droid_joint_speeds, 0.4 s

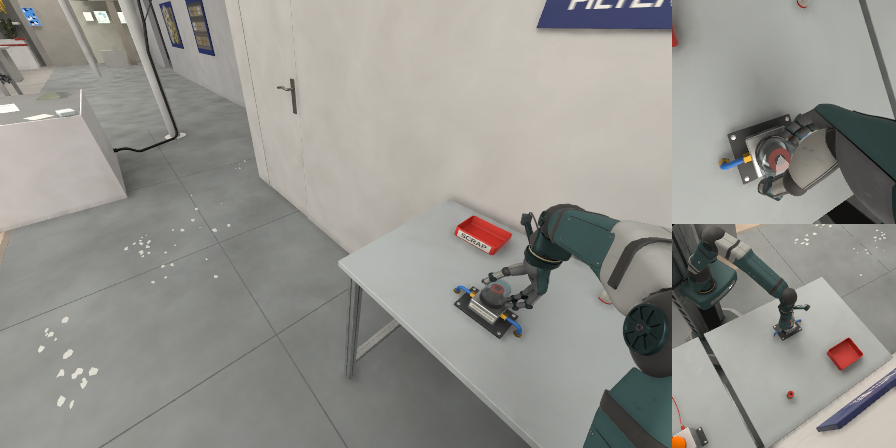R joints -3 26 88 67 86, 589 63 90, -8 60 -80, 9 -79 -60, 66, tips 15 7 125, 21 89 125, 3 87 125. Torso joints 511. Base. Camera 15 215 626, 69 39 -61, 49 -87 0

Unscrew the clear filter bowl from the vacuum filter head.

[-0.03, 0.24, -0.38, 0.13, -2.09, 0.47, 0.000, 0.000, 0.000, 0.000, 0.000, 0.000, 0.000, 0.000, 0.000, 0.000, 0.000, 0.000, 0.000]
